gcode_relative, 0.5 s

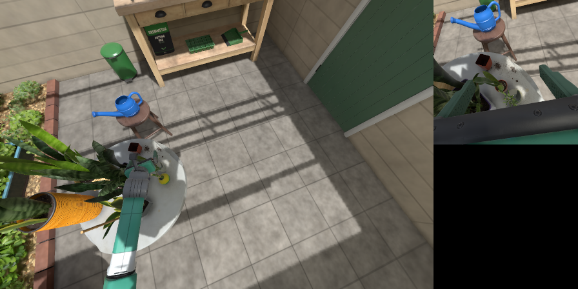R 431 372 844, 68 35 -64, 47 -89 1, 110. Camera 256 3 1529, 36 2 -93, 5 -100 0

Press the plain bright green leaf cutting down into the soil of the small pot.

G91 G1 X4.2 Y0.5 Z1.1
